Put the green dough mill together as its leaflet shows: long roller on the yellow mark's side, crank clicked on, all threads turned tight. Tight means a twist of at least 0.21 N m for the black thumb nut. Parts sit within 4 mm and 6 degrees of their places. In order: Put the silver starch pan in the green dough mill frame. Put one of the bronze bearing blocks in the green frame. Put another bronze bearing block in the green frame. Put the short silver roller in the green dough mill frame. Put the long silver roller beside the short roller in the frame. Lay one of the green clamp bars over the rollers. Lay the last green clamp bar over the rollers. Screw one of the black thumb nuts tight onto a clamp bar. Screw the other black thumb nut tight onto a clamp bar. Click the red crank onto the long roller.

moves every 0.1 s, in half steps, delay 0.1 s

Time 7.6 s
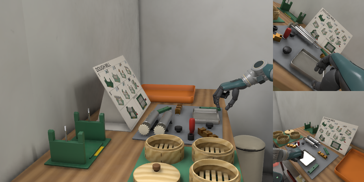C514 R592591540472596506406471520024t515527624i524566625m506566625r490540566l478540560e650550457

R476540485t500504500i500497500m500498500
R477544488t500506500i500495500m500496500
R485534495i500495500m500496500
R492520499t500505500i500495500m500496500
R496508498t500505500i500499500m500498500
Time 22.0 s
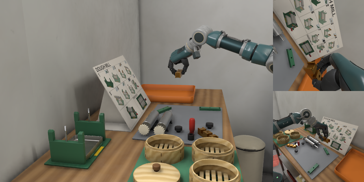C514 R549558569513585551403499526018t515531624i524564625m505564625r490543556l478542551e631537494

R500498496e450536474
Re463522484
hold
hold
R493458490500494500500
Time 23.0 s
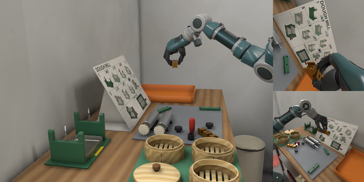C514 R541544563504585553400499508018t515531624i524564625m505564625r490543556l478542551e621540494

R418492429500464500500
R417496426500466500500
R417496426500466500500
R418496429500466500500
R418496429499466502500
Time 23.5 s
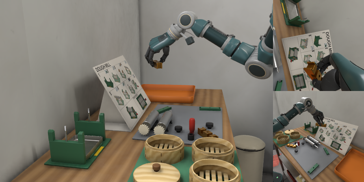C514 R518542544487585552403500476018t515531624i524564625m505564625r490543556l478542551e613537498

R418496429499466502500
R420496429499466502500t501531487
R420496429499466502500
R420496429500466500500e437478509
R417494430499466502500
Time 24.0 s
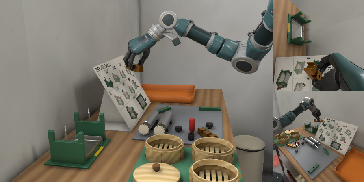C514 R495542525472585545415500447018t515531624i524564625m505564625r490543556l478542551e601532502

R417494430499466502500
R419496431499464502500
R421500432499464502500
R424508434499464502500
R432522441499462502500
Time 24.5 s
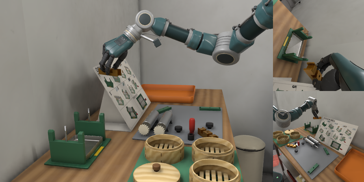C514 R472543506459585533437500422018t514531624i524564625m505564625r490543556l478542551e582524503

R441538450499460502500
R454558460497460501500
R467572470499464502500
R481580478499472502500
R493574486500480500500
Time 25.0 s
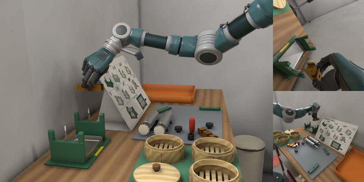C514 R456556494450585517468500405018t514531624i524564625m505564625r490543556l478542551e565524494

R501544492500490500500
hold
hold
hold
hold
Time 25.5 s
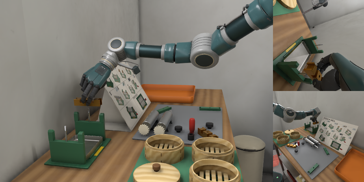C514 R454567492448585512477500403018t514531624i524564625m505564625r490543556l478542551e561525489

hold
hold
R506494501
hold
hold
hold
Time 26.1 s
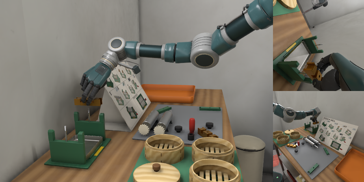C514 R454567492448585512477500403018t514531624i524564625m505564625r490543556l478542551e561525489

R505504493499500502500
R504512491498502504500t503531487m500484493
R503514493
R504514495
R503518497
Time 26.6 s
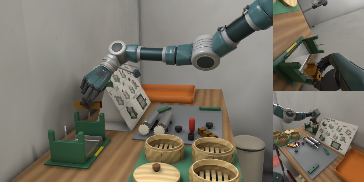C514 R454570491447584512476499403018t514531624i524563625m506564625r490543556l478542551e561527489

R505524498
R505530498
R505536498
R505536498
R504532495t503524491i498487496m500488495
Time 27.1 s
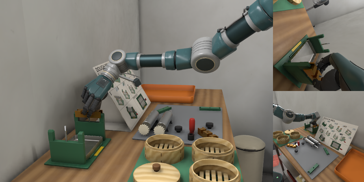C514 R454579491447584512476498403018t514531624i524563625m506564625r490543556l478542551e560529486

R504518495t501508498i499496499m500496499
R505504498t499500500i500501500m500501500
R505502498t499499500i500501500
R505502498500500500500t500499500i500502500m500502500
Rt500498500i500502500m500502500
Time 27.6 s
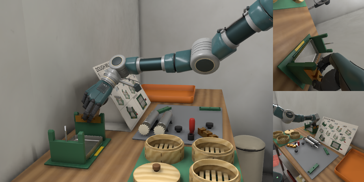C514 R454583491447584512476498403022t514528624i524565625m507566625r490543556l478542551e559529484

Rt500494500i500505500m500505500r500499501l500499501
Rt501494500r500499502l500500503
Rt501497500i500502500m500502500r500498506l500498505
Rr500499504l500499503
Rr500497504l501498504
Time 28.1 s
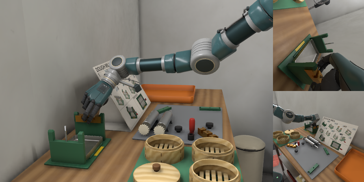C514 R454583491447584512476498403033t515523624i524570625m507570625r490541560l478540555e559529484

R505496498r500498504
Rl501499503
hold
Rr500501501
R508482497t500499500i500501500m500501500r500501501
R517458497r500501501
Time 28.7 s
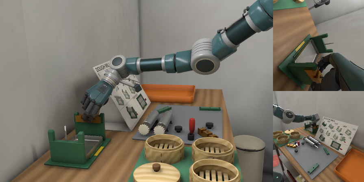C514 R454583491447584512476498403032t515523624i524570625m507570625r490539565l479539559e560530484

R523430497500502500500i500501500
R521410496500504500500
R533414495499512497500
R561436492498524495500
R585464490497528492500
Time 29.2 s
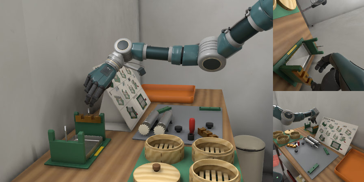C514 R460565491448584514471499404034t515522624i524571625m507571625r490540566l479539559e569529493

R600488487496526494500e598518530
R602506486496524494500e600526516
R604514487496524494500e599528504
R602512488498524495500e598526495
R602512488498524495500e596524486
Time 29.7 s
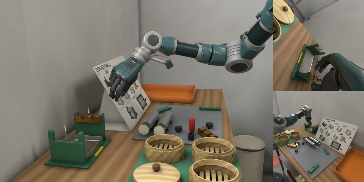C514 R486563488458588523449498414034t515522624i524571625m507571625r490540566l479539559e596534500

R603512489496522494500e595524479
R603512489496522494500
R602512488496522494500
R602512486496522494500
R602512486496522494500
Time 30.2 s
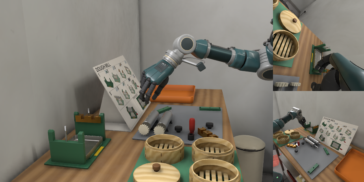C514 R514566486467590528432498427034t515522624i524571625m507571625r490540566l479539559e623540494

R602512488495522496500
R602512488495522496500
R600512487497520497500e596492431
R600516487497520497500
R597524488495522496500
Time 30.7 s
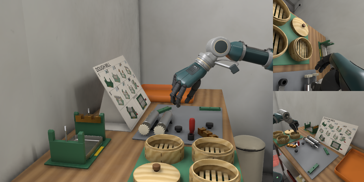C514 R542569483477592530418498442034t515522624i524571625m507571625r490540566l479539559e650539478

R588540493493526495500
R574560500493528495500
R550574505495524496500
R526580510497518497500e513496475
R509562509497512497500e503498499
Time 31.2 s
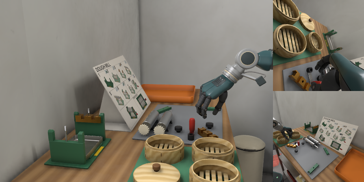C514 R564581483487595529407498463034t515522624i524571625m507571625r490540566l479539559e669535456

R503530503
hold
hold
hold
hold
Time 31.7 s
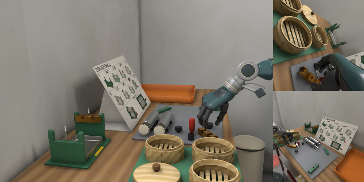C514 R565590484489595529405499468034t515522624i524571625m507571625r490540566l479539559e669535456

hold
R494500499
R492502499
hold
hold
hold
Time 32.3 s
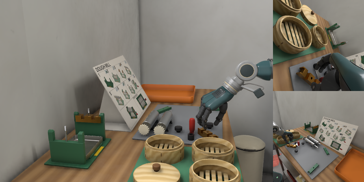C514 R564590484490595529405499468034t515522624i524571625m507571625r490540566l479539559e669536456

R497524503501500503500
R494548508t500502500i500498500m500498500
R495548511t501506499
R496536509t500502500
R497522503t500506500i500494500m500494500
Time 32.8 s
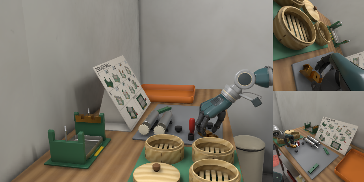C514 R563598486489595529405498468029t515526624i524569625m507569625r490540566l479539559e667537457

R497510501t500506500i500492500m500492500
Rt501510498i499495499m499495498r500500499l500501499
Rt502521493i498491497m499491496r500500497l500501498
Rt503532486i498486494m499486493l501500497
Rt503530487r500500497l501500497
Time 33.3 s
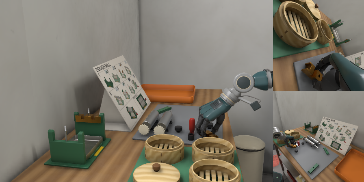C514 R563601487488595529405498468019t515531624i523564625m506565625r490540564l479540558e666538457

R497492497t503530488i498484495m499484494r500500497
R497458497l500500498
R493420497500498500500m499484493r500500497l500500498e507488514
R482396492500492500500t503530487l500501498
R466396487500484500500r500501497l500501498
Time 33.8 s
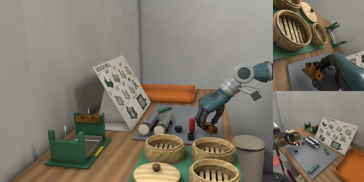C514 R562590487488595529406498466018t515531624i523564625m506564625r491540559l479540554e667536458

R444410479500478500500
R424430475500474500500
R406452469500474500500r499501499l500501499
R397468465500476500500e393530573
R396478463500478500500
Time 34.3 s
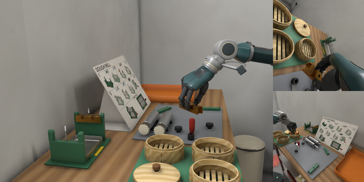C514 R544571481482595525415498447018t515531624i523564625m505564625r490541557l478541552e654536479

R396482463502478501500t502530487m500485493r500501499l500501499
R398482464502478501500
R398482464500478500500
R398482464500478500500e379496532
R397480465499478502500
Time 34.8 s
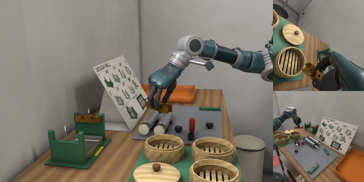C514 R515567471478595522428500430018t515531624i523564625m506564625r490542556l478542551e622540494

R398480464499478502500
R400482464499478502500
R400482464499478502500e387484494
R400482464499478502500e389486479
R400480464499478502500e390486467
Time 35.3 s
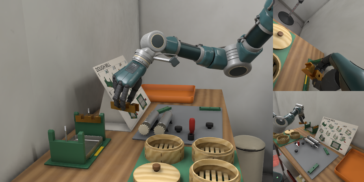C514 R487563462474595517444500417018t515531624i523564625m506564625r490542556l478542551e590536497

R399480462499478502500
R399482462497478501500
R399484462497478501500
R399488462499478502500
R406496460499476502500
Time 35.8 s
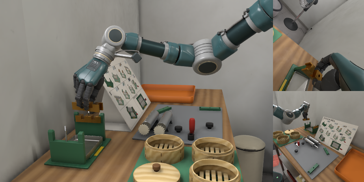C514 R458559453472595512461500408018t515531624i523564625m506564625r490542556l478542551e560530484

R427524468498476504500
R456548476498478504500
R483540484499486502500
hold
hold
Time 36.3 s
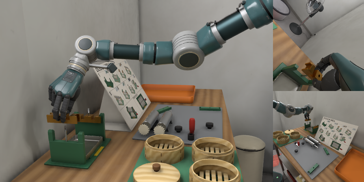C514 R443567448470595506477499403018t515531624i523564625m506564625r490542556l478542551e542522468

hold
hold
hold
R506496496
R509494495
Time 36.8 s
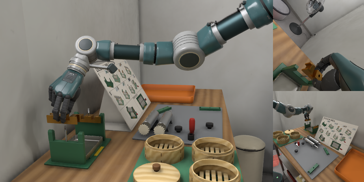C514 R443567448469595506477499403018t515531624i523564625m506564625r490542556l478542551e542523468

hold
hold
hold
R505504498
R506512501501500503500
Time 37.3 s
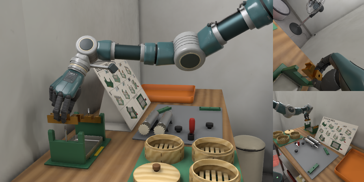C514 R444567447469595506477499403018t515531624i523564625m506564625r490542556l478542551e543523468

R506516501
R505514498
R505518498t501530487r500501500
R505522498
R505530498
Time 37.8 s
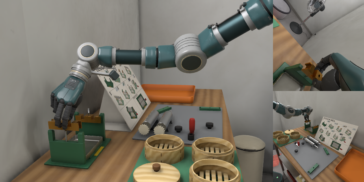C514 R444573448468595507477499403018t514531624i523564625m506564625r490543556l478542551e543525468

R505536498
R505536498
R503530499t501523492i499488496m499488495
R503518499t500508498i500496499m500496499
R505504498t500499500i500501500m500501500
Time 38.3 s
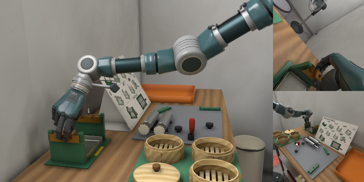C514 R444582448468595506477499403018t514531624i523564625m506564625r490543556l478542551e542526464

Rt500499500
Rt500499500i500502500m500502500
Rt500498500i500502500m500502500
Rt500494500i500505500m500505500r500499501l500499501
R505498498m500504500r500500503
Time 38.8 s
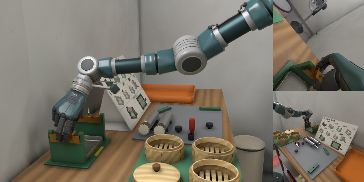C514 R444583448468595507477499403025t514527624i523567625m506567625r490543556l478542551e542526464

Rt501497500i500502500m500502500r500499504l500499504
Rr500497505l501498506
R506496501r500498506
Rl500500503
Rr500500503l500500502
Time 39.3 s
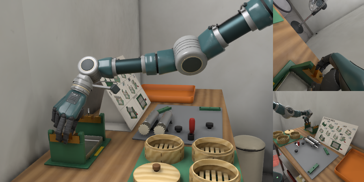C514 R444583448468595507477499403032t515523624i523570625m506570625r490540563l479539557e542526464

Rr500500502
hold
R507482494t500494500i500506500m500506500l501500501
R512454492500498500500t500493500i500508500m500507500
R514430498500502500500m500506500
R514412504501508498500t500497500
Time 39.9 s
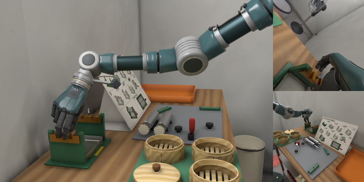C514 R445576447468595506478499402044t515518624i523577625m506576625r490540566l479540559e544527466

R516418514502516495500
R521438522503526493500
R528464534504532491500
R537484545504534491500
R544496554504534491500
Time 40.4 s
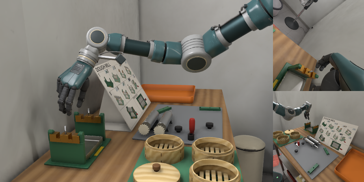C514 R451561454476596515458504409047t515516624i523578625m506578625r490540566l479540559e549526476

R549502561504536491500
R550506564505536489500
R550508564503534488500
R549508563502534490500
R549508563502534490500
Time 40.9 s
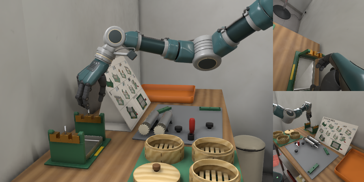C514 R464563472492597523431511428047t515516624i523578625m506578625r490540566l479540559e561527488

R550508566501534487500
R550508566500534489500
R550508566500534489500
R550508566499534488500
R550508566499534488500
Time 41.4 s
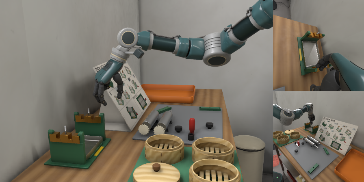C514 R477565490510597523414520453047t515516624i523578625m506578625r490540566l479540559e572525497

R550508566499534488500
R551508568498536490500
R551508567496536489500
R550512564496534489500
R548514560496534489500
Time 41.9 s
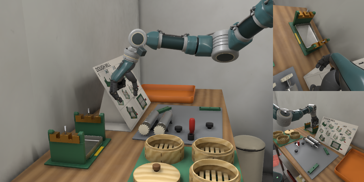C514 R491568508526596513405528483047t515516624i523578625m506578625r490540566l479540559e582523504

R546520555495534491500
R542528547495534491500
R540540538493534490500
R538548528493534490500
R533556519494530493500
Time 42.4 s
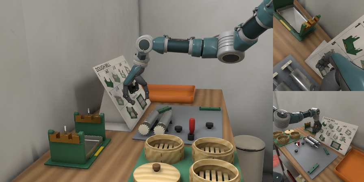C514 R502577521536593497407536511047t515516624i523578625m506578625r490540566l479540559e588524505

R531564509496526494500
R525554502497518497500
hold
R503502497
R501498498
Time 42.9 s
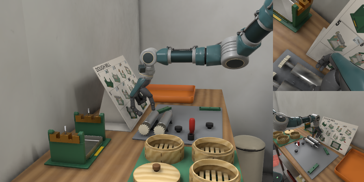C514 R507588523538592488412540525047t515516624i523578625m506578625r490540566l479540559e590529502

R501498498500500500500
R503498499
R508510497
R518534495
R523546493t500502500i500499500m500499500
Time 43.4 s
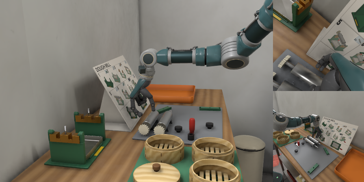C514 R508590523538592488412540525047t515516624i523578625m506578625r490540566l479540559e590530502

R521542492t501508499i500496500m500496499r500500499l500500499
R516528494t500505500i500495500m500495500r499500500l500499500
R509514495t500509500i500491500m500490500
R503504497t500498500i500488500m500489500r500500501
Rt501507498i500497499m500497498r501500500
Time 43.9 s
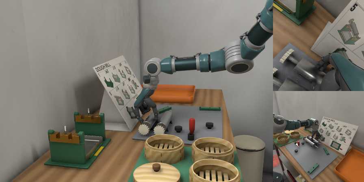C514 R511599522538592488412540525036t515521624i523572626m506572626r490540566l479539559e593533500

Rt502525493i499491497m500492496r500500497l500501498
Rt504541485i498486495m499486493l501500497
Rt504541484i498483495m499483493r500500497l501500497
R501476498t505540484i498479494m499480493r500500497l501501497
R501440498r500500497l501500498
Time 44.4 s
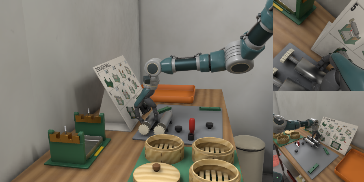C514 R512599522538592488412540525033t515524624i523572625m506572625r490540563l479539556e593533500

R493404495502500505500m500479492r500500497l500500498
R485388485503500512500r500500497l500500498
R470394469506498520500
R452412455507498525500r500501498l500501498
R437436446508498527500
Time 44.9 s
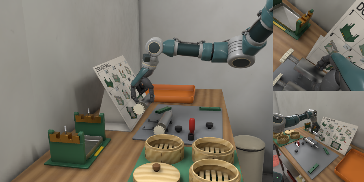C514 R506575517528596491408529526033t516524624i524572625m507572625r490540559l479540553e597529504

R425456438508498527500
R423470433507498525500r500501499l500501499
R421476432505500524500
R421480432505500524500
R421480432507498523500r499501499
